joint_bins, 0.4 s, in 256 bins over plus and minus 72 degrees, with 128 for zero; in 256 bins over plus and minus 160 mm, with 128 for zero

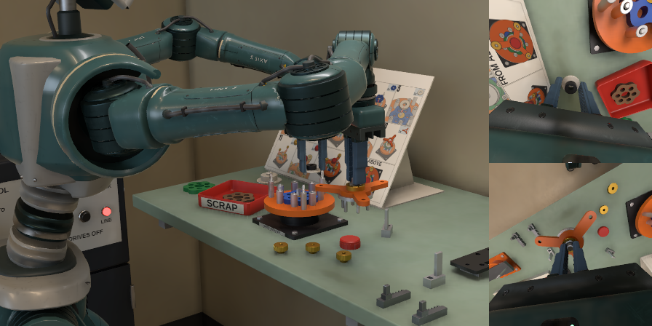R joints 101 51 -92 107 -82 94 -125, 443 -223 174, 1 0 -100, -1 100 0, 11. L joints 100 29 -112 75 -78 76 -56, 557 180 78, 1 0 -100, -99 15 -1, 33. Torso joints 390. Base. Camera -191 -1375 554, 34 90 -26, 93 -36 -4

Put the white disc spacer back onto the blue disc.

128 128 128 128 128 128 128 1 136 126 132 142 132 133 155 53 128 128 128 128
